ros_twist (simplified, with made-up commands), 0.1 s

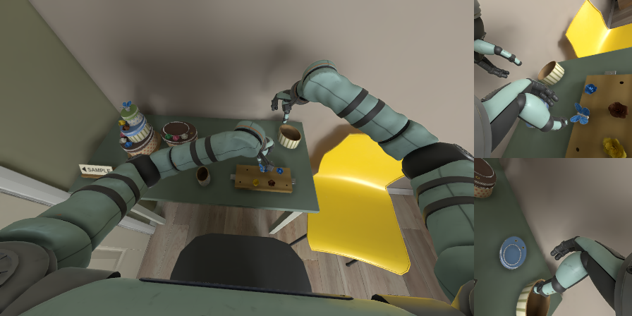R 582 -115 172, 1 0 -100, 91 43 0, 60, tips 13 3 105, 18 75 105, 3 76 105. L 448 -65 94, 0 0 -100, -83 56 0, 32, tips 13 -17 104, 20 -62 105, 5 -61 105. Base. Head 4 51. Camera 127 4 569, 54 4 -84, 7 -100 -1

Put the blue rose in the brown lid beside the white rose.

right_twist: {linear: {x: 0.000, y: -0.003, z: -0.001}, angular: {x: 0.00, y: 0.00, z: 0.00}}
right_gripper: {position: 0.061}
right_thumb: {thumb_x: 0.000, thumb_y: 0.000, thumb_z: 0.000}
right_index: {index_x: 0.000, index_y: 0.000, index_z: 0.000}
right_middle: {middle_x: 0.000, middle_y: 0.000, middle_z: 0.000}
left_twist: {linear: {x: -0.057, y: -0.183, z: -0.074}, angular: {x: 0.05, y: 0.02, z: -0.10}}
left_gripper: {position: 0.032}
left_thumb: {thumb_x: 0.000, thumb_y: 0.000, thumb_z: 0.000}
left_index: {index_x: 0.000, index_y: 0.000, index_z: 0.000}
left_middle: {middle_x: 0.000, middle_y: 0.000, middle_z: 0.000}
cmd_vel: {linear: {x: 0.000, y: 0.000}, angular: {z: 0.00}}
head: {pan: 0.00, tilt: 0.00}
